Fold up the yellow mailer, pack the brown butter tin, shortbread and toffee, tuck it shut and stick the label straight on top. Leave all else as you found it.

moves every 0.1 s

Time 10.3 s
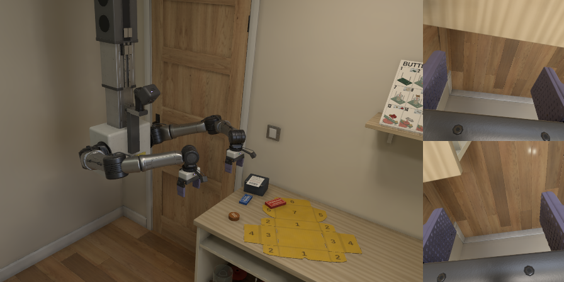C522 R489711614500600500438500421094e408678604 L545712681500600500439500421094e518678757

hold
R500499500 L500499500
R500497500e500497500 L500497500e500497500
R500493500e500493500 L500493500e500493500
R500490500e500489500 L500489500e500489500
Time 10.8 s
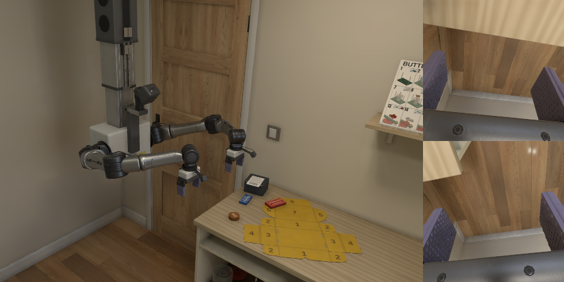C522 R488709614500600500438500421094e408676604 L545711681500600500439500421094e518677757

R500487500e500487500 L500487500e500486500
R500484500e500484500 L500484500e500483500
R500481500e500481500 L500481499e500482499
R500478500e500479501 L500478499e500480499
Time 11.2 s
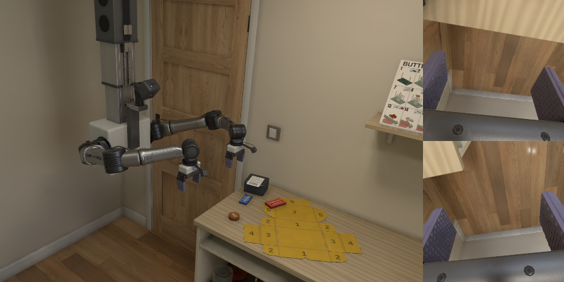C522 R488702614500600500438500421094e408669604 L545704681500600500439500421094e518670757

R500475500e501478501 L500476500e499479499
R500478500e501480501 L500477501e500479500
R500479500e501480500 L500479500e500480500
R500481500e500480500 L500481500e500480500
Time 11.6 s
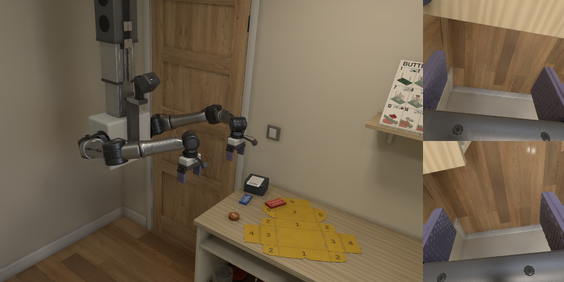C522 R489693614500600500438500421094e409661604 L545694681500600500439500421094e518661757

R500480500e500480500 L500481500e500480500
R500481500e500481500 L500480500e500481500
R500481500e500481500 L500481500e500481500
R500482500e500481500 L500482500e500481500
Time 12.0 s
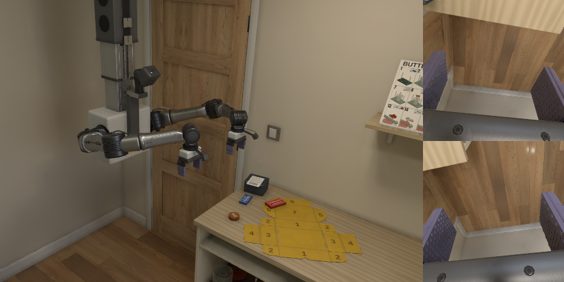C522 R489684614500600500438500421094e409652604 L545685680500600500439500421094e518652756

R500480500e500481500 L500481500e500481500
R500480500e500480500 L500480500e500481500
R500481500e500480500 L500481500e500481500
R500481500e500481500 L500481500e500481500
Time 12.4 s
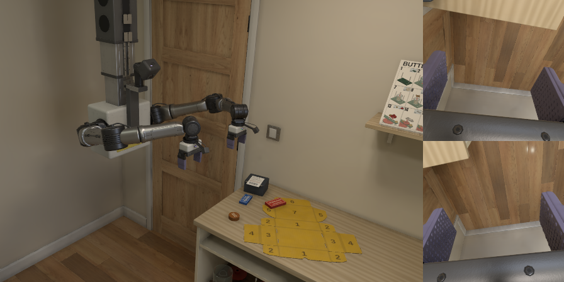C522 R489676614500600500438500421094e408644604 L545677680500600500439500421094e518644756

R500481500e500481500 L500480500e500480500
R500481500e500481500 L500480500e500480500
R500482500e500482500 L500482500e500481500
R500482500e500482500 L500482500e500482500
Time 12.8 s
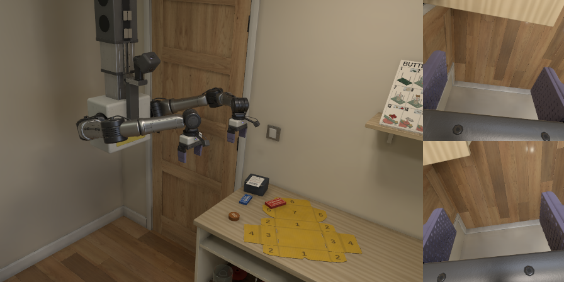C522 R489668614500600500438500421094e409636604 L545669680500600500439500421094e518636756

R500481500e500481500 L500481500e500481500
R500481500e500481500 L500482500e501481500
R500480500e500480500 L500480500e500480500
R500481500e500480500 L500481500e500481500
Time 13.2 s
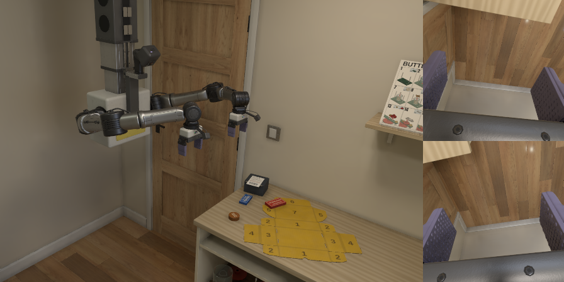C522 R488659614500600500438500421094e409627604 L545661681500600500439500421094e518628756

R500481500e500481500 L500481500e500481500
R500481500e500481500 L500481500e500481500
R500480500e500481500 L500480500e500480500
R500480500e500480500 L500480500e500480500
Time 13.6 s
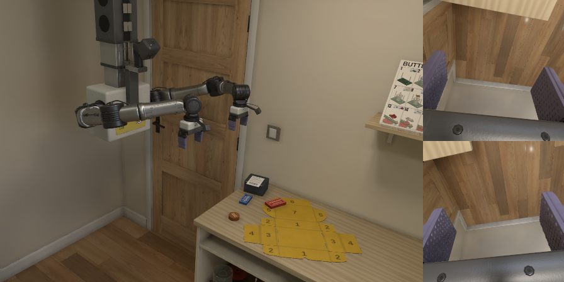C522 R489651614500600500438500421094e409619604 L545652681500600500439500421094e518619756

R500481500e500481500 L500481500e500481500
R500481500e500481500 L500481500e500481500
R500481500e500481500 L500481500e500481500
R500481500e500481500 L500481500e500481500
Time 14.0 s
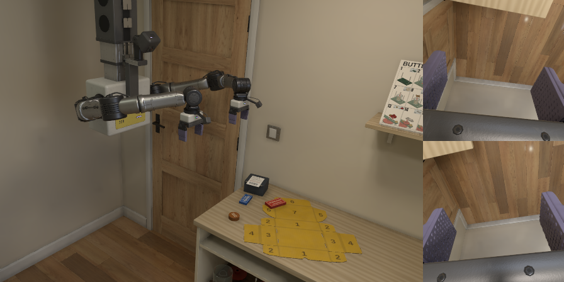C522 R489643614500600500438500421094e409611604 L545644680500600500439500421094e518611756

R500482500e500481500 L500482500e500482500
R500482500e500482500 L500482500e500482500
R500482500e500482500 L500483500e500482500
R500482500e500482500 L500481500e500482500
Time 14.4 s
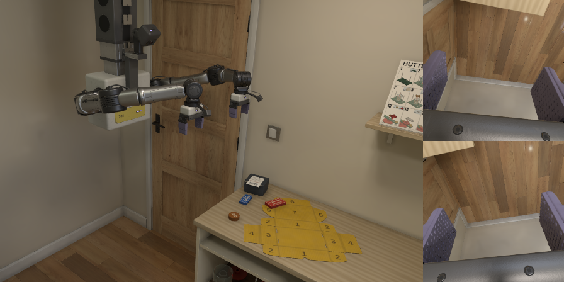C522 R489635614500600500438500421094e409603604 L545636680500600500439500421094e518603756

R500481500e500481500 L500480500e500481500
R500481500e500481500 L500481500e500481500
R500481500e500481500 L500482500e500481500
R500481500e500481500 L500482500e500481500
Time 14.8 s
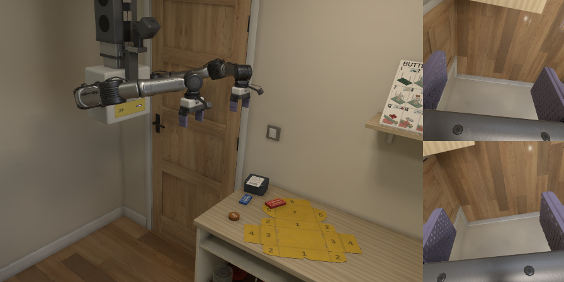C522 R489627614500600500438500421094e409595604 L545628680500600500439500421094e518595756

R500481500e500481500 L500481500e500481500
R500481500e500481500 L500481500e500481500
R500482500e500481500 L500481500e500481500
R500481500e500481500 L500481500e500481500
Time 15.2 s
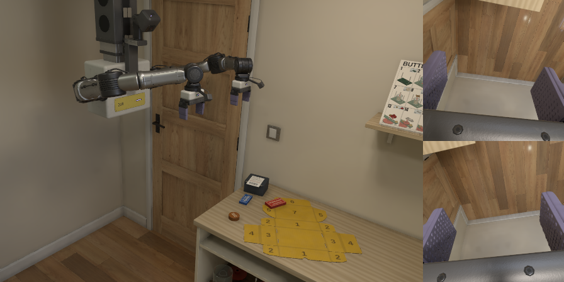C522 R489620614500600500438500421094e409586604 L545621680500600500439500421094e518587756

R500482500e500482499 L500482500e501482500
R500485500e500482499 L500485500e501482501
R500489500e500485499 L500489500e501485501
R500492500e500490499 L500492500e500490501
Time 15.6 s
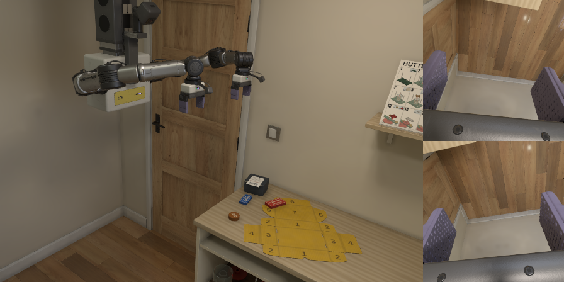C522 R489612614500600500438500421094e408579604 L545613681500600500439500421094e518580757

R500495500 L500495500
hold
hold
hold
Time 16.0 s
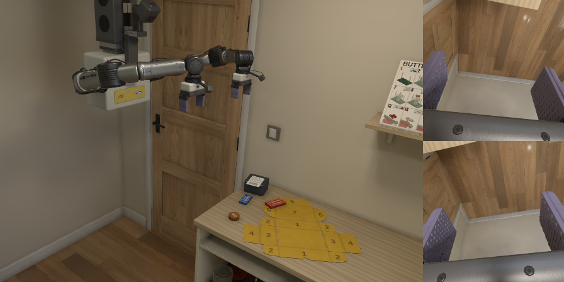C522 R489611614500600500438500421094e408578604 L545612681500600500439500421094e518578757

hold
L500499500
R500496500e500496500 L500496500e500496500
R500489500e500489500 L500489500e500489500
R500482500e500483500 L500483500e500482500
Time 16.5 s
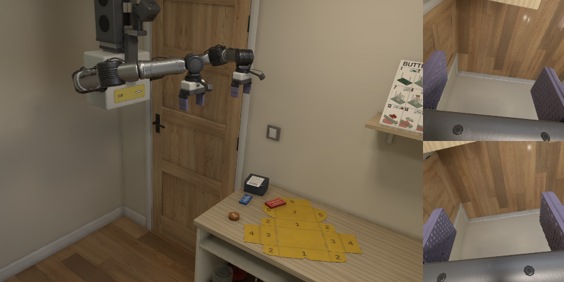C522 R488609614500600500438500421094e408576604 L545610681500600500439500421094e518576757

R500482500e500482500 L500482500e500481500
R500487500e500486500 L500487500e500486500
hold
hold
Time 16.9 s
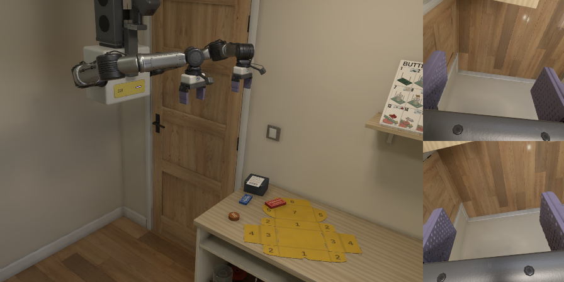C522 R489603614500600500438500421094e408570604 L545605680500600500439500421094e518571757

hold
hold
hold
R500500500
R501502501501501500500
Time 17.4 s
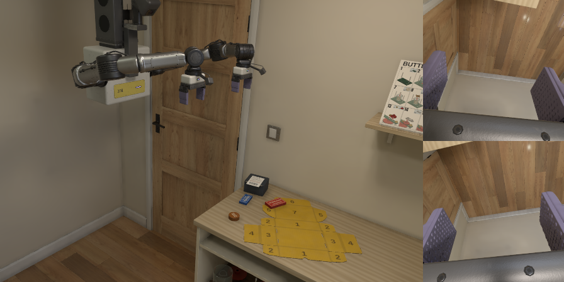C522 R489603614500600500438500421094e408570604 L545605681500600500439500421094e518571757

R501507503502502500500
R502514506504503499500
R502520509506505499500
R502527512508508499500
